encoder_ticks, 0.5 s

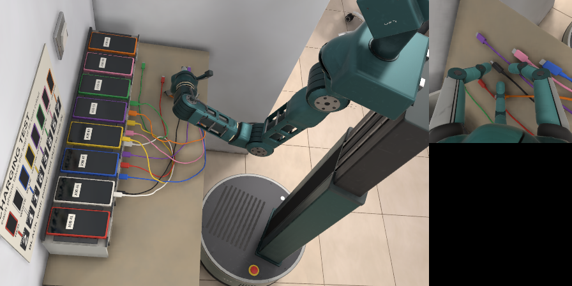R joints -12 9 102 -70 -83 -114, 498 -99 23, 25 -50 -83, -36 75 -56, 38, tips 0 -28 153, 22 13 152, -24 14 153. Torso joints 663. Base. Camera 205 733 1228, 7 -49 -87, -89 -41 17
1915,2146,3209,1254,1104,755,38,0,-28,153,22,13,152,-24,14,153,663,0,0,2048

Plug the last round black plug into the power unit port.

1925,2127,3234,1260,1111,747,42,0,-28,153,26,15,153,-24,14,153,663,0,0,2048
